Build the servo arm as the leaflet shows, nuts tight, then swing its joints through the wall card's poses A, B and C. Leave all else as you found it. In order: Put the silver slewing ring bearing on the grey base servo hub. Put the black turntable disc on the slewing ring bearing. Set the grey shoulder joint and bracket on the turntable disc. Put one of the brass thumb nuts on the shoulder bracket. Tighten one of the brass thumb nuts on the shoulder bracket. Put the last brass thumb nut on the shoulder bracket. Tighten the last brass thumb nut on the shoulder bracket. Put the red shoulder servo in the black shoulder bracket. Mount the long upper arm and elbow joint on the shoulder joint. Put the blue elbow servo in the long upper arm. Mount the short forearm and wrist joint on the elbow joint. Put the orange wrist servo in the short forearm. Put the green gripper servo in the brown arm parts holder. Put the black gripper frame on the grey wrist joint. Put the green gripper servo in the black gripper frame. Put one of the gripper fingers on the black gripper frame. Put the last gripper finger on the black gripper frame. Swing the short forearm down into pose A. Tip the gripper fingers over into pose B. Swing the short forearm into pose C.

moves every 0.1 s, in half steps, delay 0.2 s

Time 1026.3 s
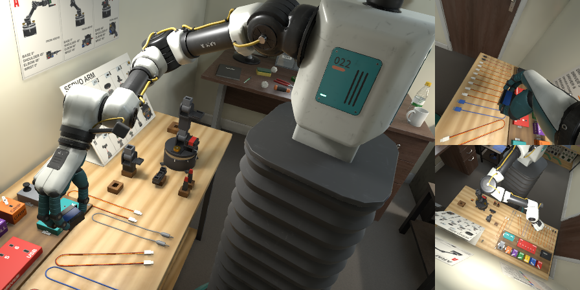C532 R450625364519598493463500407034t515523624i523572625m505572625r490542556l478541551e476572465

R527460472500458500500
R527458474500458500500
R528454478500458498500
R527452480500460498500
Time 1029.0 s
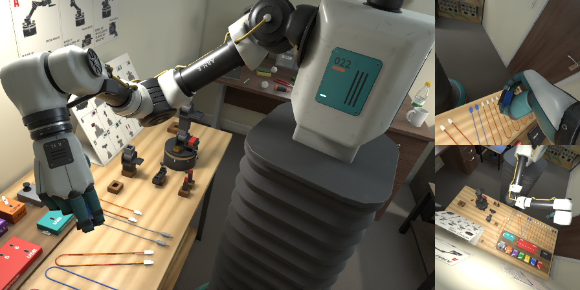C532 R464603351519598510544501410034t515523624i523572625m505572625r490542556l478541551e477589429

B472497455
R506494508 B466497445
B461497437
B457497431
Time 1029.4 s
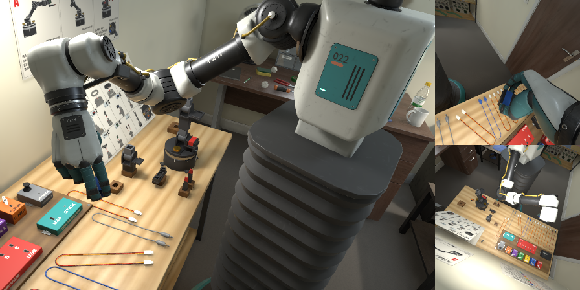C532 R463602375520598508533501406034t515523624i523572625m505572625r490542556l478541551e485588452

B454496425
Rt502531490i499483496r500501500 B452496422
B450497418
B450497419
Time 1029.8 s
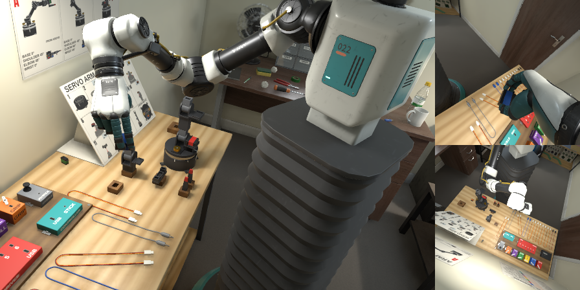C532 R468602417521598503513501401034t515523624i523572625m505572625r490542556l478541551e507589487

B451497421
B452497423
B457497430
B461497436
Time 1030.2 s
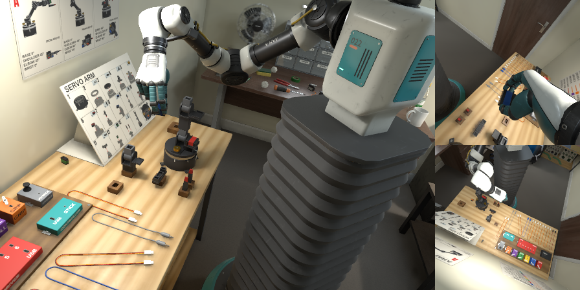C532 R485602460521598498489500401034t514523624i524571625m505572625r490543556l478541551e537589519

B466497444
B472497454
B479497465
B486498477
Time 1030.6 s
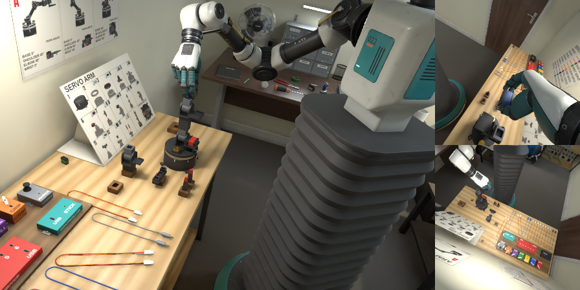C532 R502602488520598494473500404034t514523624i524571625m505572625r490543556l478541551e564589537

B493499488
hold
hold
hold
